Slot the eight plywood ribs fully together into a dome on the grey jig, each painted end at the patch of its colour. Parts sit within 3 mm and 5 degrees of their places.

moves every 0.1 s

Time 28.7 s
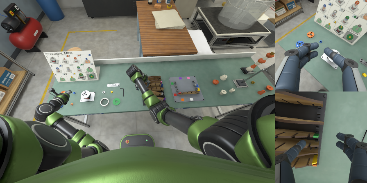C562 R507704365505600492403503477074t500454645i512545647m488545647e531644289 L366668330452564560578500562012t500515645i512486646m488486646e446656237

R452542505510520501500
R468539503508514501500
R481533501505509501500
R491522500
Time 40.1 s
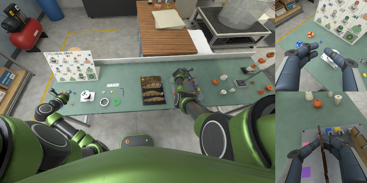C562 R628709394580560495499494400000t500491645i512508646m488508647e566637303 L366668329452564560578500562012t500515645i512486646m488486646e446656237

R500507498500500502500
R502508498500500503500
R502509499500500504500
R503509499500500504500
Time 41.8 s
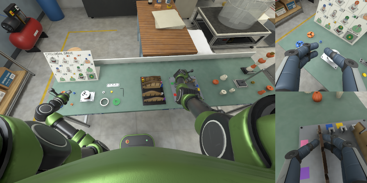C562 R629714394576564495499493400009t500487645i512512646m488512647e568633307 L366668329452564560578500562012t500515645i512486646m488486646e446656237

hold
Rt500498500i500502500
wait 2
Rt500499501
R500496498t500491501i500509500m500509500
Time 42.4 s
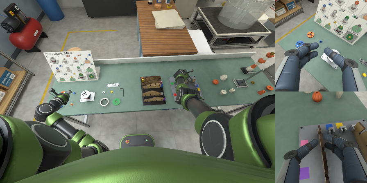C562 R629714394576564495499493400014t500484645i512515646m488515647e568633307 L366668329452564560578500562012t500515645i512486646m488486646e446656237

R500492498t500483500i500517500m500517500
R500483498t500476500i500524500m500524500
R500473499t500477500i500524500m500523500
R500463502503499499500
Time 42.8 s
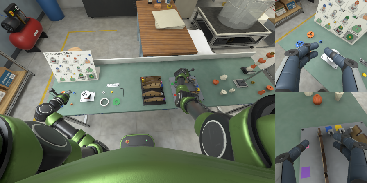C562 R629709394576564495499494400063t500459646i512539647m488539647e567636303 L366668329452564560578500562012t500515645i512486646m488486646e446656237

R499455510508498498500
R496450521514496497500
R491447534520493496500m500502500
R483448544524488496500
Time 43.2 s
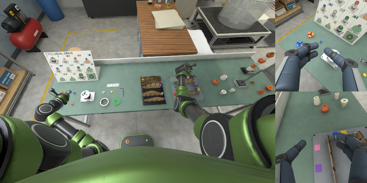C562 R628694402578562508504509400073t500454646i512545647m488544647e566640298 L366668329452564560578500562012t500515645i512486646m488486646e446656237

R474450550527483496500
R465453552527479497500
R457455551525477499500
R450457547523474500500
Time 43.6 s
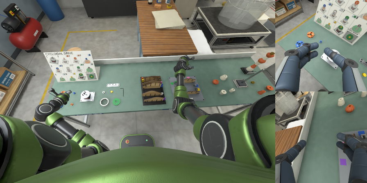C562 R617680419574553541525535410074t500454646i512545647m488545647e563641297 L366668329452564560578500562012t500515645i512486646m488486646e446656237

R444459542521473500500
R438461537518471501500
R433464532516470501500
R429467526513469502500
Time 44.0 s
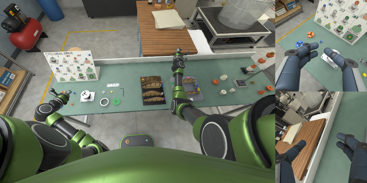C562 R598668432557543570549551429074t500454646i512545647m488545647e561642296 L366668329452564560578500562012t500515645i512486646m488486646e446656237

R425471520510468502500
R422475512506467502500
R420481505503466502500
R419488498500466501500
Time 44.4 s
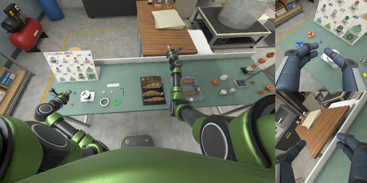C562 R573661437528538588568557454074t500454646i512545647m488545647e559643294 L366668329452564560578500562012t500515645i512486646m488486646e446656237

R418494491497466501500
R420500483494466500500
R423506476490466499500
R427512468487467497500
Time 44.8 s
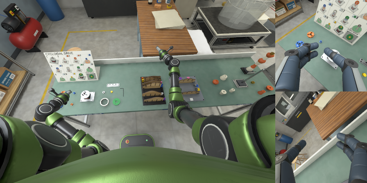C562 R551661434500543590580555474074t500454646i512545647m488545647e557645292 L366668329452564560578500562012t500515645i512486646m488486646e446656237

R432518461484468495500
R439523454481470494500
R446526449478472492500
R456530443475474491500
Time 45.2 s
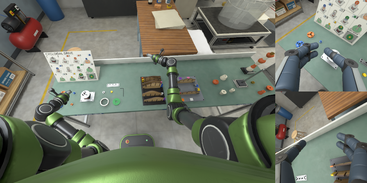C562 R528669419474562574589545494074t500454646i512545647m488545647e555646290 L366668329452564560578500562012t500515645i512486646m488486646e446656237

R465532439473476489500
R476533435471479487500
R485532432470482485500
R495530431469485483500
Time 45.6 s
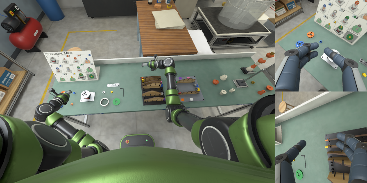C562 R520678401469581550594534502074t500454646i512545647m488545647e553647288 L366668329452564560578500562012t500515645i512486646m488486646e446656237

R504527430468487481500
R511522432469490480500
R516516438472493481500
R516511448476496483500
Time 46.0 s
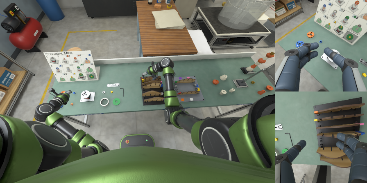C562 R523687377486598514599513506074t500454646i512545647m488545647e552648285 L366668329452564560578500562012t500515645i512486646m488486646e446656237

R515506460482498486500
R511503473487499490500
R507501484
hold
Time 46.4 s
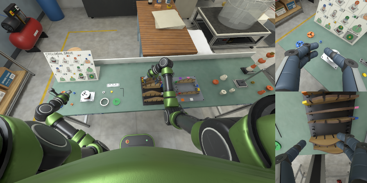C562 R526688369496600501600504506074t500454646i512545647m488545647e551649284 L366668330452564560578500562012t500515645i512486646m488486646e446656237

hold
hold
hold
hold
B503494500
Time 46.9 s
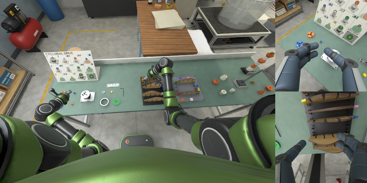C562 R527688368497600500600503506074t500454646i512545647m488545647e551649284 L366668330452564560578500562012t500515645i512486646m488486646e446656237

B509483501
B516470501
B521460501
B525451501
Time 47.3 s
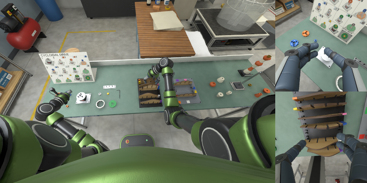C562 R528688369497600500600503506074t500454646i512545647m488545647e551649284 L367668330453564560578500562012t500515645i512486646m488486646e446657237

B528446501
B530443502
B529444502
B527448502
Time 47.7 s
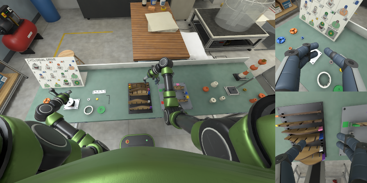C562 R526689368496600500600504506074t500454646i512545647m488545647e547648282 L365668329452564560578500562012t500515645i512486646m488486646e442656235

B524455501
B520463501
B514473500
B507485500
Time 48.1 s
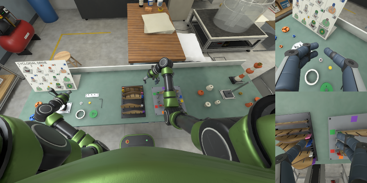C562 R526689368496600500600504506074t500454646i512545647m488545647e548649283 L365667329452564560578501562012t500515645i512486646m488486646e443656235

hold
hold
hold
hold
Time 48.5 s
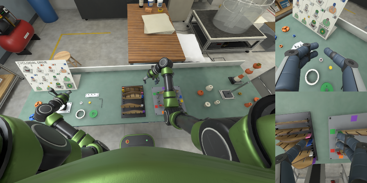C562 R527688369497600500600503506074t500454646i512545647m488545647e552649285 L366668330453564560578500562012t500515645i512486646m488486646e447657238

hold
hold
hold
hold
